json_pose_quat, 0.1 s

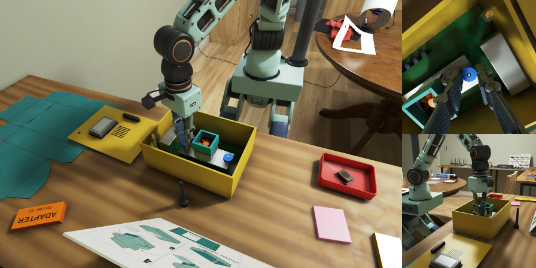R 488 -155 62, 1 0 -100, -45 -90 0, 25. Base. Camera 905 56 545, -66 -25 -71, -32 95 -4
{"arm": {"position": [0.488, -0.155, 0.062], "rotation": [0.000, 0.973, -0.229, 0.004], "gripper": 0.025}, "base": [0.000, 0.000, 0.000]}

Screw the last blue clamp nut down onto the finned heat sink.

{"arm": {"gripper": 0.035}}
